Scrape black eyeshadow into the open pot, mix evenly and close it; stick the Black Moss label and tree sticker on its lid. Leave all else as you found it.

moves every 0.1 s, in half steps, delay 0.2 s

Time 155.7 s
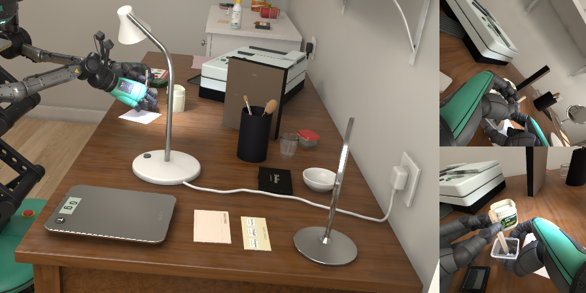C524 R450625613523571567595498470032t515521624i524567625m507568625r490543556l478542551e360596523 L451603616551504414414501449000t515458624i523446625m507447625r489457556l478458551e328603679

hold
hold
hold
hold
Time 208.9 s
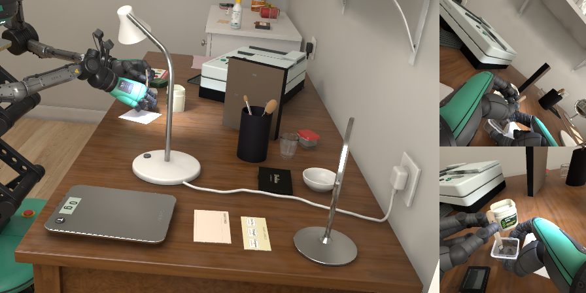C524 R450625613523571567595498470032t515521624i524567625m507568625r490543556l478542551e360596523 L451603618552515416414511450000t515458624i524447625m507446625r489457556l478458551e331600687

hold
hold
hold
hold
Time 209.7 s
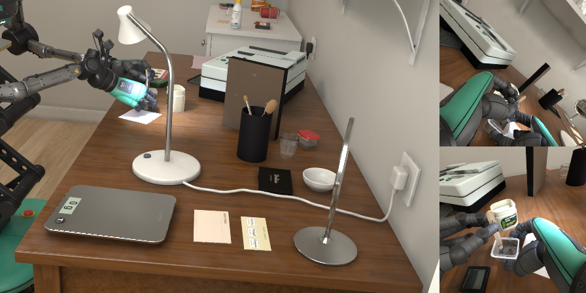C524 R450625613523571567595498470032t515521624i524567625m507568625r490543556l478542551e360596523 L451603618552515416414511450000t515458624i524447625m507446625r489457556l478458551e331600687

hold
hold
hold
hold
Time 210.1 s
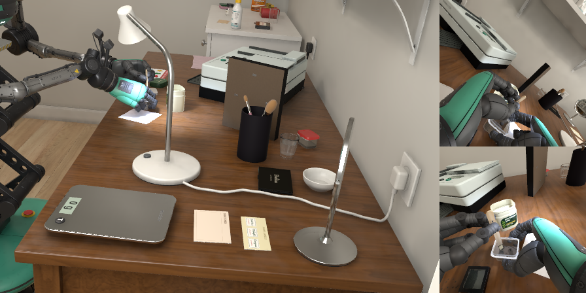C524 R450625613523571567595498470032t515521624i524567625m507568625r490543556l478542551e360596523 L451603618552515416414511450000t515458624i524447625m507446625r489457556l478458551e331600687

hold
hold
hold
hold
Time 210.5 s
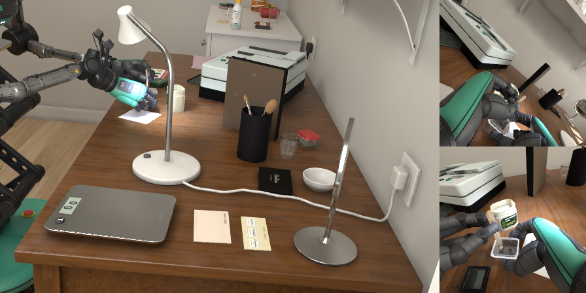C524 R450625613523571567595498470032t515521624i524567625m507568625r490543556l478542551e360596523 L451603618552515416414511450000t515458624i524447625m507446625r489457556l478458551e331600687

hold
hold
hold
hold
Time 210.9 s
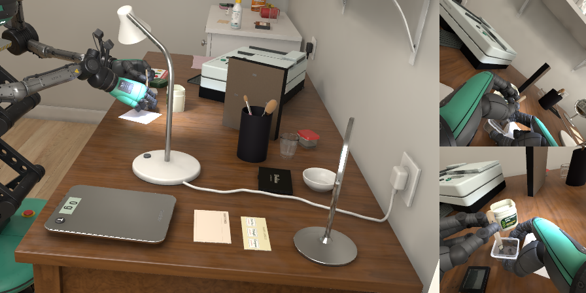C524 R450625613523571567595498470032t515521624i524567625m507568625r490543556l478542551e360596523 L451603618552515416414511450000t515458624i524447625m507446625r489457556l478458551e331600687

Lt503483494i498507497m498510495
hold
hold
Li499509496m500508496
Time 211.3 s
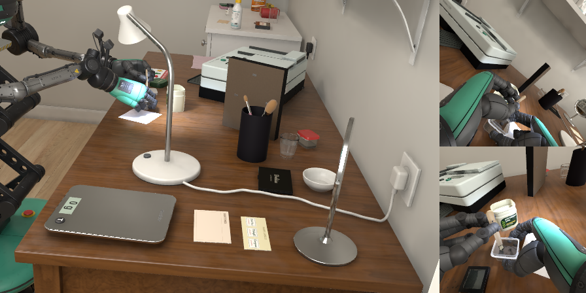C524 R450625613523571567595498470032t515521624i524567625m507568625r490543556l478542551e360596523 L451603618552515416414511450000t515458624i523446625m506447625r489457556l478458551e331600687

hold
hold
hold
Lt501483493i498507497
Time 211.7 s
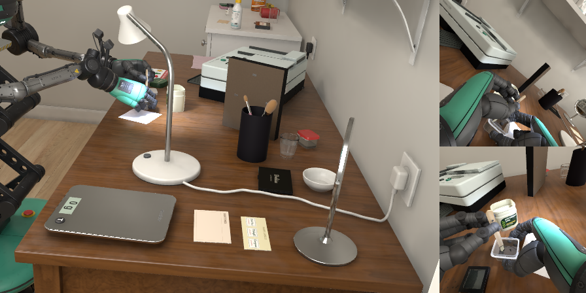C524 R450625613523571567595498470032t515521624i524567625m507568625r490543556l478542551e360596523 L451603618552515416414511450000t516458625i524446625m506447625r489457556l478458551e331600687

hold
hold
hold
hold
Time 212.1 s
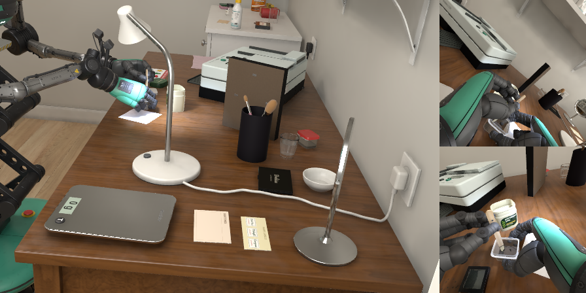C524 R450625613523571567595498470032t515521624i524567625m507568625r490543556l478542551e360596523 L451603618552515416414511450000t515458624i524446625m506447625r489457556l478458551e331600687

hold
hold
L498500496499500502500
L493500492497500505500
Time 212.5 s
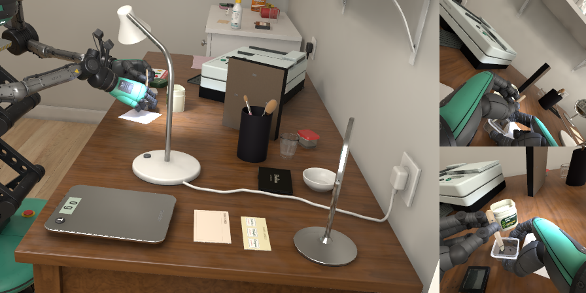C524 R450625613523571567595498470032t515521624i524567625m507568625r490543556l478542551e360596523 L451603618552515416414511450000t515458624i524446625m506447625r489457556l478458551e331600687

L492500493495500509500
L494500494492500509500
L496500495492500509500
L495500497493500512500
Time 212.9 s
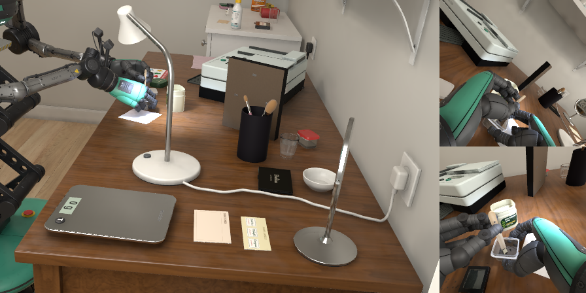C524 R450625613523571567595498470032t515521624i524567625m507568625r490543556l478542551e360596523 L450604616551515415414505449000t515458624i524446625m506447625r489457556l478458551e332600688

L495500497493500512500
L495502497492500509500e510494515
L498502496493500505500
L499500495492500502500
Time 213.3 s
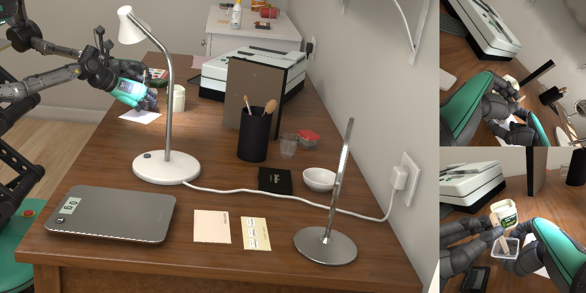C524 R450625613523571567595498470032t515521624i524567625m507568625r490543556l478542551e360596523 L449604616550514415414496449000t515458624i524446625m506447625r489457556l478458551e333599691

L500500496491500499500
L499502497493500500500
L500502500499500502500
L499498502504500500500
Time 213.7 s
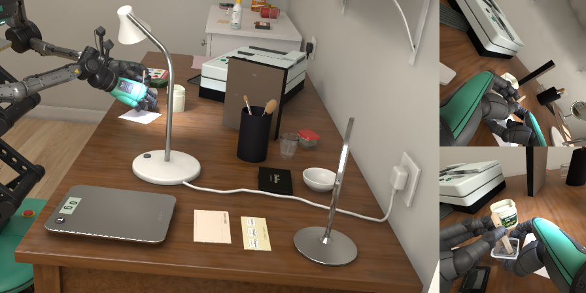C524 R450625613523571567595498470032t515521624i524567625m507568625r490543556l478542551e360596523 L449604615550509414414491450000t515458624i524446625m506446625r489457556l478458551e333599690

L500496504508500498500
L502498504509500496500
L504498505508500493500
L502498504508500493500
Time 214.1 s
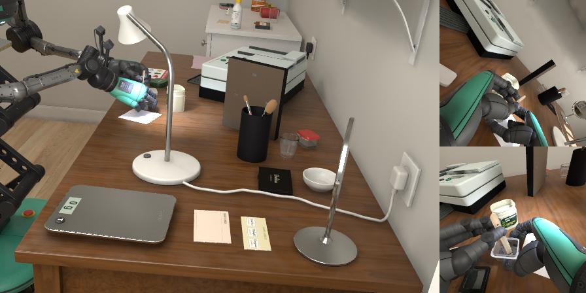C524 R450625613523571567595498470032t515521624i524567625m507568625r490543556l478542551e360596523 L449604615550512414414493449000t515458624i524446625m506446625r489457556l478458551e333599691

L502498504510500494500
L501496505512500495500
L501498505511500497500
L501498505511500497500
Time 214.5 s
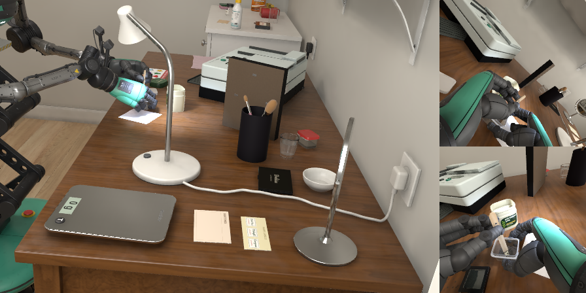C524 R450625613523571567595498470032t515521624i524567625m507568625r490543556l478542551e360596523 L449604616550516415414501449000t515458624i524446625m506446625r489457556l478458551e333599691

L503498502506500494500
L503500499499500490500
L500502496493500496500
L499502495491500504500
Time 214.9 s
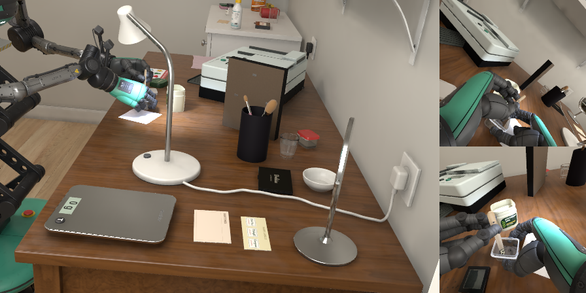C524 R450625613523571567595498470032t515521624i524567625m507568625r490543556l478542551e360596523 L450603617551519416414507449000t515458624i524446625m506446625r489457556l478458551e334598692

L496500495488500509500
L496500495488500509500
L496500495489500507500
L496502495490500506500
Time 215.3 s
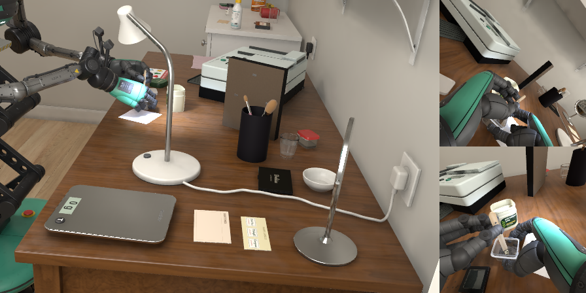C524 R450625613523571567595498470032t515521624i524567625m507568625r490543556l478542551e360596523 L449604616551514415414500449000t515458624i524446625m506446625r489457556l478458551e332599690

L499502495490500506500
L499502495490500506500
L498500499495500504500e506496510
L496500502502500504500
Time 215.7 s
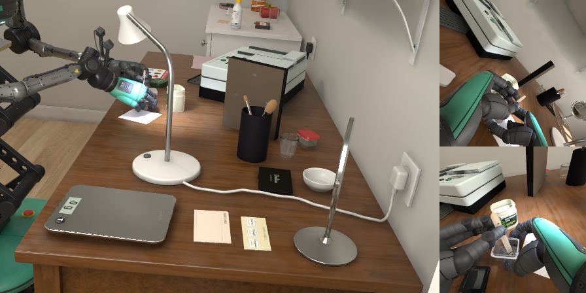C524 R450625613523571567595498470032t515521624i524567625m507568625r490543556l478542551e360596523 L449604615550510414414493449000t515458624i524446625m506446625r489457556l478458551e332600689

L500496504509500501500t500484493i497508497m500509495
L501496505514500496500
L503496506515502495500
L503498506515502495500
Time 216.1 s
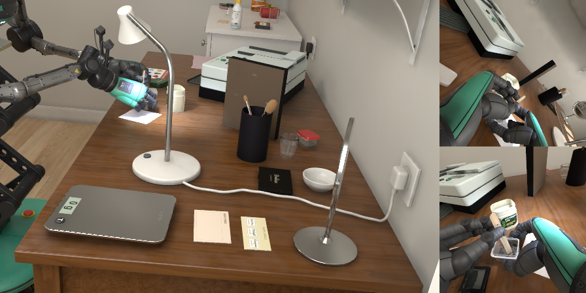C524 R450625613523571567595498470032t515521624i524567625m507568625r490543556l478542551e360596523 L449604615550512414414493449000t515458624i523446625m506446625r489457556l478458551e334599692

L501498505512500495500
L501498505512500495500
L501498505513500498500
L502498504511500497500
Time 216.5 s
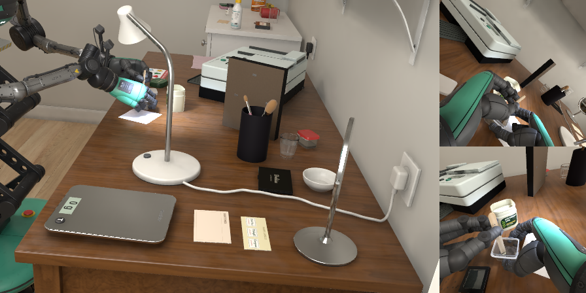C524 R450625613523571567595498470032t515521624i524567625m507568625r490543556l478542551e360596523 L449604617550519416414501449000t515458624i523446625m507447625r489457556l478458551e335597694

L503498502505500491500
L504500500500502488500
L501502498495500493500
L500500496491500499500
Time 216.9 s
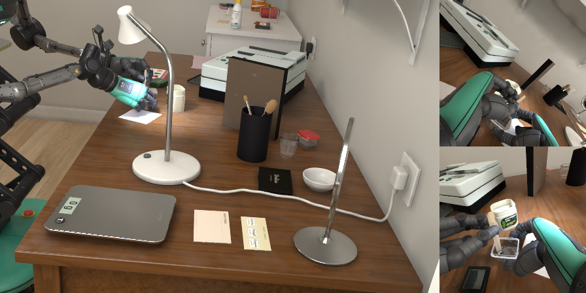C524 R450625613523571567595498470032t515521624i524567625m507568625r490543556l478542551e360596523 L450604617551522417414508449000t515458624i523446625m507447625r489457556l478458551e335597695

L500498496490500501500
L500498496490500501500
hold
hold
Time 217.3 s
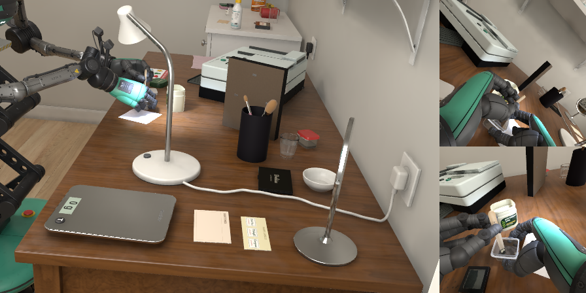C524 R450625613523571567595498470032t515521624i524567625m507568625r490543556l478542551e360596523 L450603616551516416414507449000t515458624i523446625m507447625r489457556l478458551e333599690

hold
hold
hold
hold
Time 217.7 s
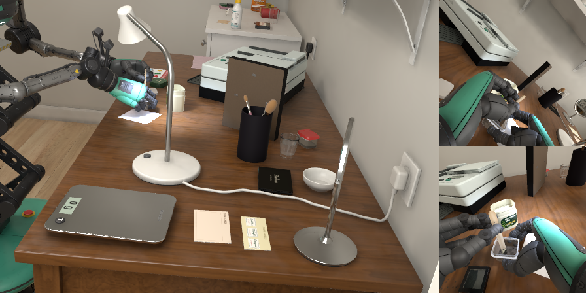C524 R450625613523571567595498470032t515521624i524567625m507568625r490543556l478542551e360596523 L450603616551515415414506449000t515458624i523446625m507447625r489457556l478458551e333600689

hold
hold
hold
hold
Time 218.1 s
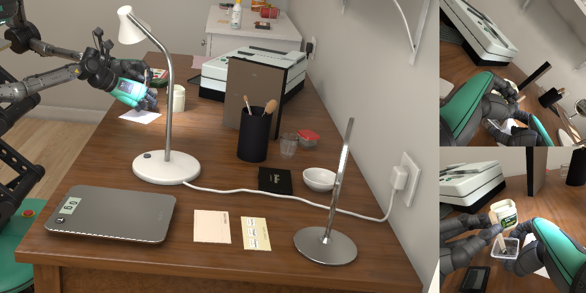C524 R450625613523571567595498470032t515521624i524567625m507568625r490543556l478542551e360596523 L450603616551515415414506449000t515458624i523446625m507447625r489457556l478458551e333600689

hold
hold
hold
hold
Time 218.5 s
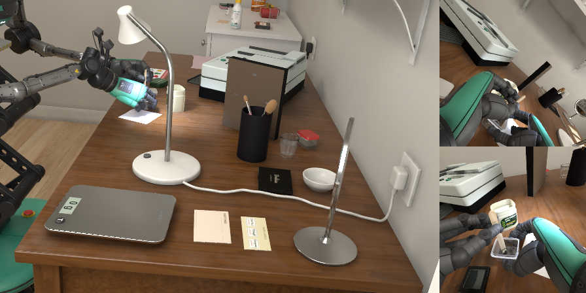C524 R450625613523571567595498470032t515521624i524567625m507568625r490543556l478542551e360596523 L450603616551515415414506449000t515458624i523446625m507447625r489457556l478458551e333600689

hold
hold
hold
hold
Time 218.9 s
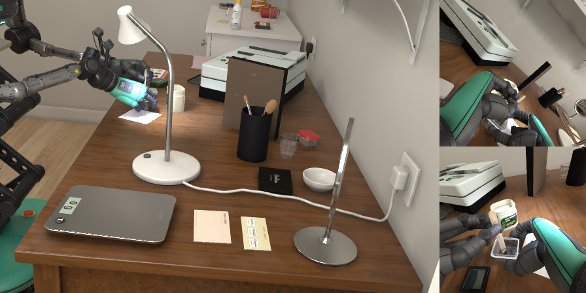C524 R450625613523571567595498470032t515521624i524567625m507568625r490543556l478542551e360596523 L450603616551515415414506449000t515458624i523446625m507447625r489457556l478458551e333600689

L501498503
L503498506503500499500
L503498506505500499500
L502500504506500497500
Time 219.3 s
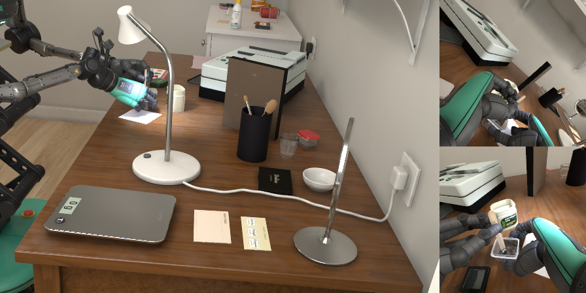C524 R450625613523571567595498470032t515521624i524567625m507568625r490543556l478542551e360596523 L450603617551515415414506449000t515458624i523446625m507447625r489457556l478458551e333599689

L500500500503500499500
L498502499498500503500
L497500501502500504500
L499500502506500501500e511490520
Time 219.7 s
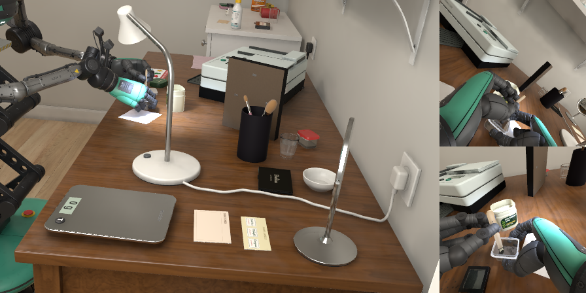C524 R450625613523571567595498470032t515521624i524567625m507568625r490543556l478542551e360596523 L451603617551517416414508449000t515458624i523446625m507447625r489457556l478458551e333599690

L502500504505500496500
L503500502502500492500
L501502498499500495500
L501502498494500499500
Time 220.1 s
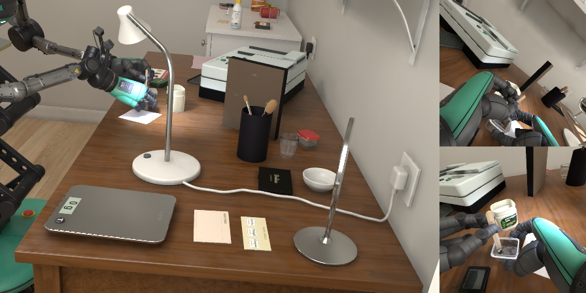C524 R450625613523571567595498470032t515521624i524567625m507568625r490543556l478542551e360596523 L451604618551519416414510450000t515458624i523446625m507447625r489457556l478458551e334598693

L499500497494500503500
L497498498497500505500
L497498501501500505500
L499500502505500503500i500507497m499509495
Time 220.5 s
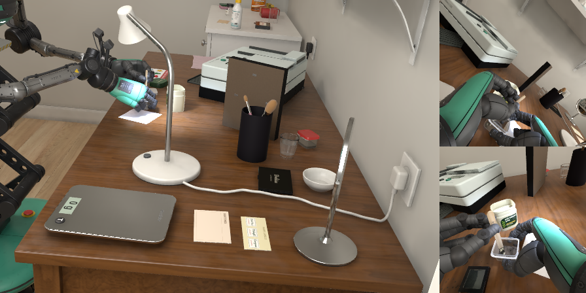C524 R450625613523571567595498470032t515521624i524567625m507568625r490543556l478542551e360596523 L451604617551516416414508449000t515458624i523446625m507447625r489457556l478458551e333599690

L501500503505500499500
L502500504505500496500
L503500499500500493500
L502502497496500495500i498506498
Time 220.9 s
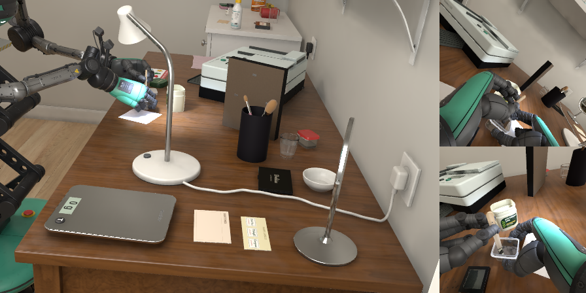C524 R450625613523571567595498470032t515521624i524567625m507568625r490543556l478542551e360596523 L451604618551519416414509449000t515458624i524446625m507447625r489457556l478458551e334598692

L499502497495500501500
L497500498495500504500
L497500498495500504500
hold
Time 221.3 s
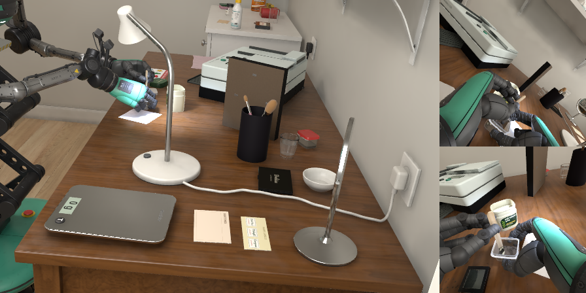C524 R450625613523571567595498470032t515521624i524567625m507568625r490543556l478542551e360596523 L451604617552516416414510449000t515458624i524446625m507447625r489457556l478458551e333599689

L500500500500500500500
hold
hold
hold
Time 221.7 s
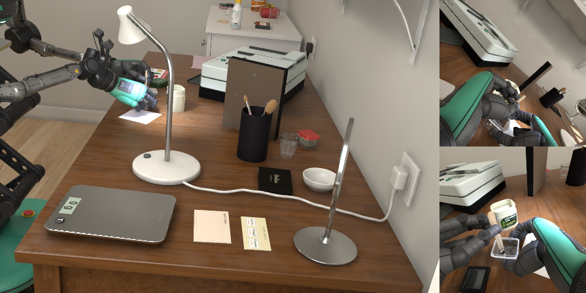C524 R450625613523571567595498470032t515521624i524567625m507568625r490543556l478542551e360596523 L450604617551516416414507449000t515458624i524446625m507447625r489457556l478458551e333599689

hold
hold
hold
hold
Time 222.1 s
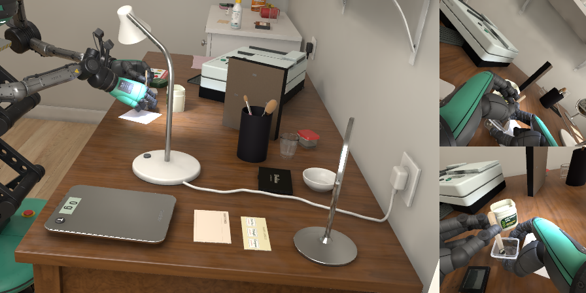C524 R450625613523571567595498470032t515521624i524567625m507568625r490543556l478542551e360596523 L450604617551516416414507449000t515458624i524446625m507447625r489457556l478458551e333599689

hold
hold
hold
hold
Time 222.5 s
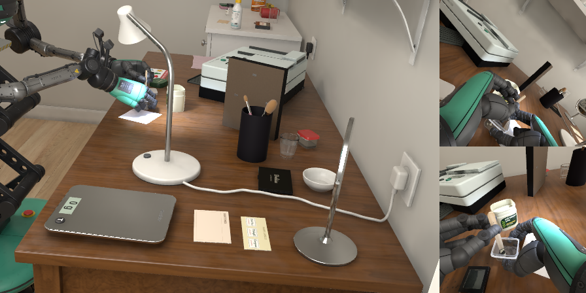C524 R450625613523571567595498470032t515521624i524567625m507568625r490543556l478542551e360596523 L450604617551516416414507449000t515458624i524446625m507447625r489457556l478458551e333599689

hold
hold
hold
hold
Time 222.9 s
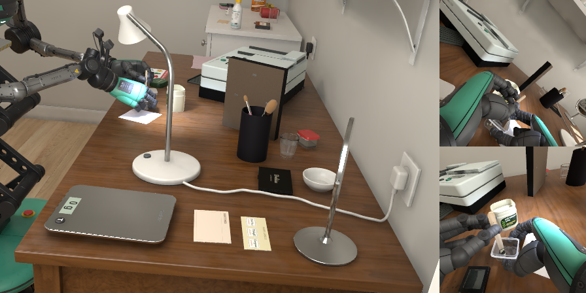C524 R450625613523571567595498470032t515521624i524567625m507568625r490543556l478542551e360596523 L450604617551516416414507449000t515458624i524446625m507447625r489457556l478458551e333599689

hold
hold
hold
hold
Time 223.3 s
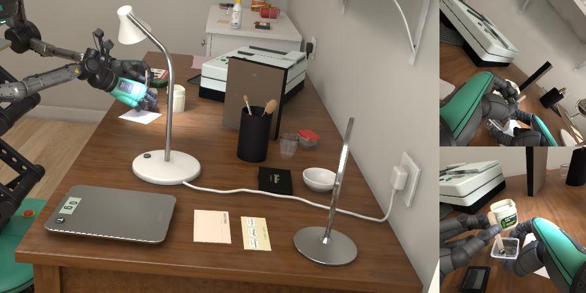C524 R450625613523571567595498470032t515521624i524567625m507568625r490543556l478542551e360596523 L450604617551516416414507449000t515458624i524446625m507447625r489457556l478458551e333599689

hold
hold
hold
hold
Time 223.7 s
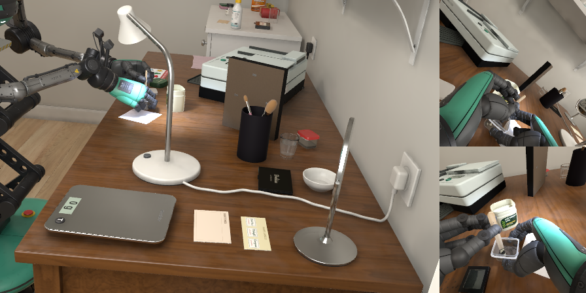C524 R450625613523571567595498470032t515521624i524567625m507568625r490543556l478542551e360596523 L450604617551516416414507449000t515458624i524446625m507447625r489457556l478458551e333599689

hold
hold
hold
hold
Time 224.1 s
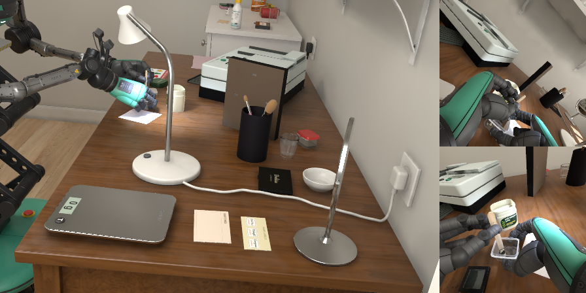C524 R450625613523571567595498470032t515521624i524567625m507568625r490543556l478542551e360596523 L450604617551516416414507449000t515458624i524446625m507447625r489457556l478458551e333599689

hold
hold
hold
hold
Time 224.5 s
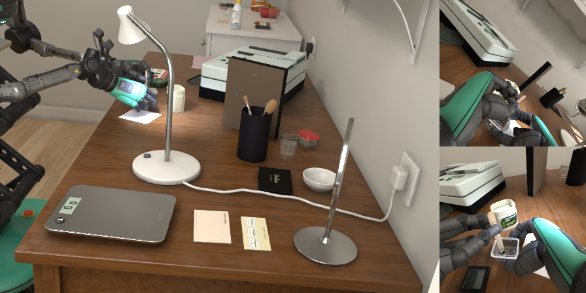C524 R450625613523571567595498470032t515521624i524567625m507568625r490543556l478542551e360596523 L450604617551516416414507449000t515458624i524446625m507447625r489457556l478458551e333599689

hold
L499498502502500504500
L496496502505500507500
L496496502507500508500
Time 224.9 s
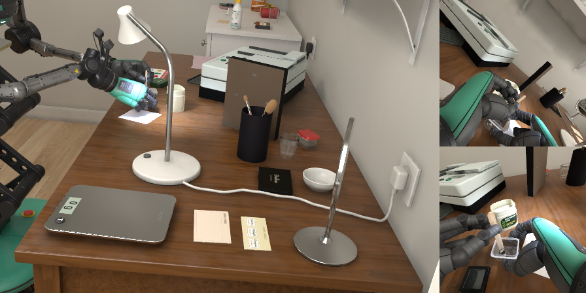C524 R450625613523571567595498470032t515521624i524567625m507568625r490543556l478542551e360596523 L450604617551516416414507449000t515458624i524446625m507447625r489457556l478458551e333599689

L498498503508500507500
L501500503505500499500
L503498502504502493500e499504495
L503500499502502492500e494508487
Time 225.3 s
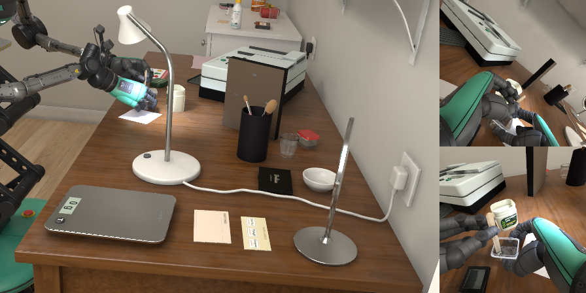C524 R450625613523571567595498470032t515521624i524567625m507568625r490543556l478542551e360596523 L450604618551523417414505449000t515458624i524446625m507447625r489457556l478458551e337596696

L504500500501500491500
L504502500499500490500t502484494
L503502499499500490500
L504500498497500489500
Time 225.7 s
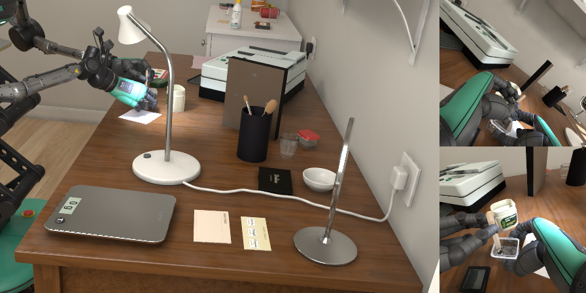C524 R450625613523571567595498470032t515521624i524567625m507568625r490543556l478542551e360596523 L451604618551521417414511450000t515458624i524446625m507447625r489457556l478458551e335598693

L504502498494500490500
L499502497492500498500
L498500496492500507500
L495498497491500511500e516490532
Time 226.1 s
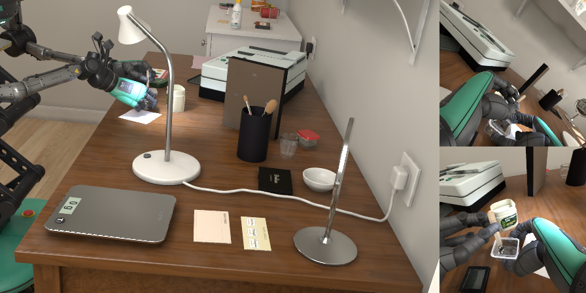C524 R450625613523571567595498470032t515521624i524567625m507568625r490543556l478542551e360596523 L452604617552514416415516450000t516458624i524446625m507447625r489457556l478458551e330601684

L495498497493500512500
L495498497493500512500
L495498497493500512500
L495498497493500512500
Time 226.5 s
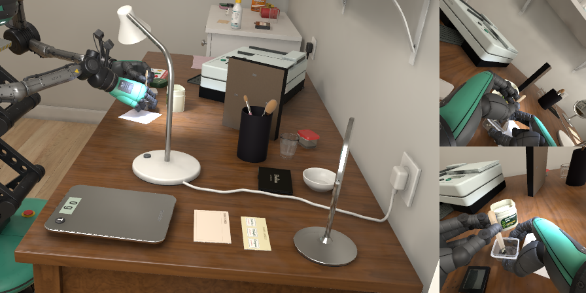C524 R450625613523571567595498470032t515521624i524567625m507568625r490543556l478542551e360596523 L451604617551513415414506449000t516458624i524446625m507447625r489457556l478458551e332600688

L496500495492500509500
L496502495491500508500
L494502494491500508500
L497500494488500505500
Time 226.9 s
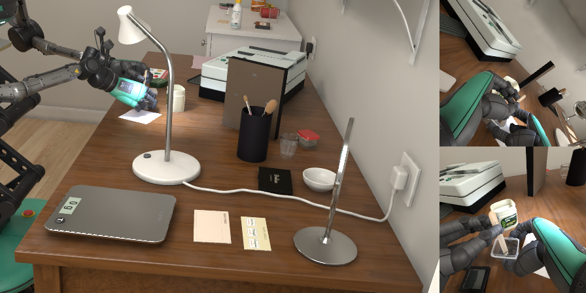C524 R450625613523571567595498470032t515521624i524567625m507568625r490543556l478542551e360596523 L450604616550512414414496449000t516458624i524446625m507447625r489457556l478458551e334598692

L500502496488500500500
L503502499496500495500
L502498501504500493500
L502498504507498492500
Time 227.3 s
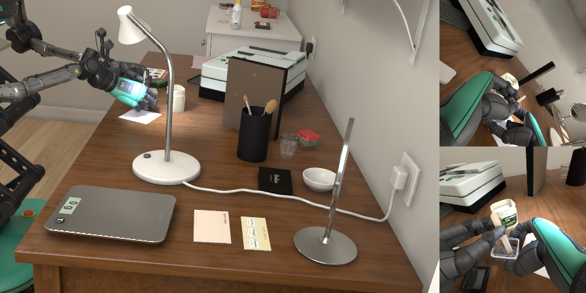C524 R450625613523571567595498470032t515521624i524567625m507568625r490543556l478542551e360596523 L449604615550507414414490450000t516458624i524446625m507447625r489457556l478458551e333599690

L502500504507498492500
L503500502507500492500t500484494i498507497m499508496
L505498503508500491500
L504498505506500490500
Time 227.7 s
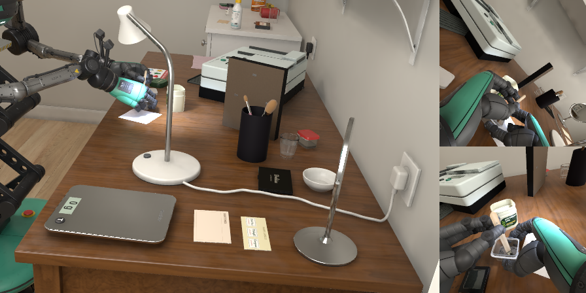C524 R450625613523571567595498470032t515521624i524567625m507568625r490543556l478542551e360596523 L450604615551508414414496449000t516458624i524446625m507447625r489457556l478458551e331600687

L502500504505500491500
L503500502507500492500
L503500502507500492500
L503500502505500491500
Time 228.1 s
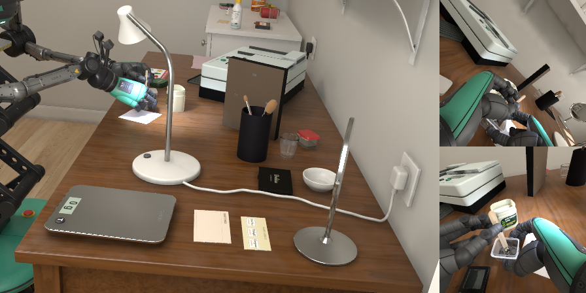C524 R450625613523571567595498470032t515521624i524567625m507568625r490543556l478542551e360596523 L451604616551508415414506449000t515458624i523446625m507447625r489457556l478458551e330602683

L503502502507500492500
L503502502506500494500
L502500504503500495500
L502500501499500497500
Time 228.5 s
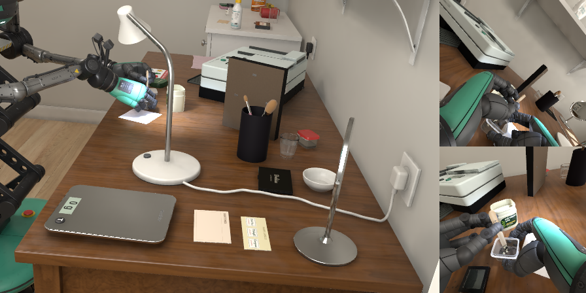C524 R450626613523571567595498470032t515521624i524567625m507568625r490543556l478542551e360596523 L452604617552510415415514450000t515458624i523445625m507447625r489457556l478458551e329603679

L501500498497500498500
L499500497494500499500
L499502497491500499500
L499502495488500500500
